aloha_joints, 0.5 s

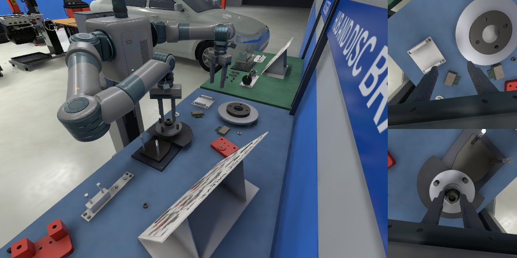R joints 77 43 -75 137 -93 101 151, 421 -179 129, 0 0 -100, -86 -52 0, 38. L joints 89 45 -81 123 -86 97 -34, 500 201 181, 0 0 -100, 92 -38 0, 71. Torso joints 681. Base. Camera 838 -722 607, -36 70 -62, 88 48 2
[1.553, 0.786, -1.412, 2.148, -1.506, 1.701, -0.597, 0.55, 1.339, 0.757, -1.313, 2.391, -1.621, 1.761, 2.636, 0.30, 0.681, 0.000, 0.000, 0.000]

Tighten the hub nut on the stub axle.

[1.553, 0.786, -1.412, 2.148, -1.507, 1.701, -0.597, 0.55, 1.338, 0.759, -1.321, 2.393, -1.626, 1.755, 1.629, 0.30, 0.681, 0.000, 0.000, 0.000]
